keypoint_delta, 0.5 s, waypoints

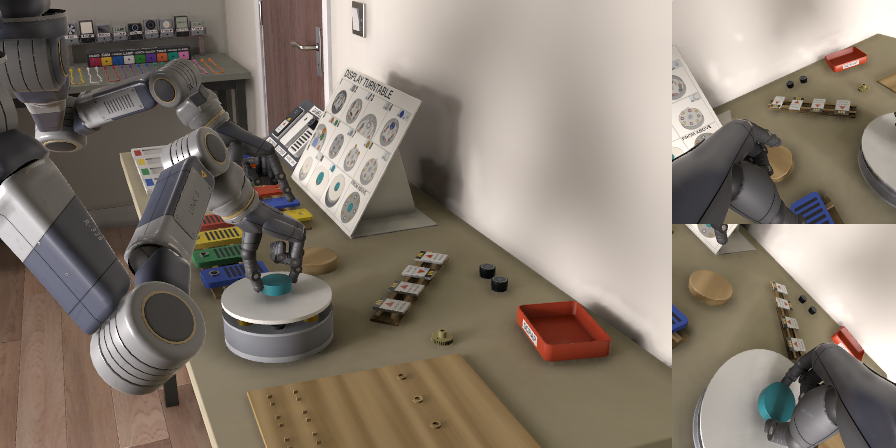R -99 500 1066, 0 100 0, 87 0 49, 25, tips 14 19 124, 15 74 125, 6 45 63, -10 43 56, -22 42 51. L -142 444 1269, 9 94 -33, -96 0 -26, 71, tips 15 12 123, 15 -103 125, 6 -44 75, -10 -41 66, -21 -40 59. Base. Camera 596, -1 36 93, 100 2 0

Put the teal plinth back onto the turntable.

R500506500514501507487501492t501516497i502484497m500500500r500499500l501499500 L500500500496500499504500501t501499500i500498499m500500500r500500499l500500500 B500500500
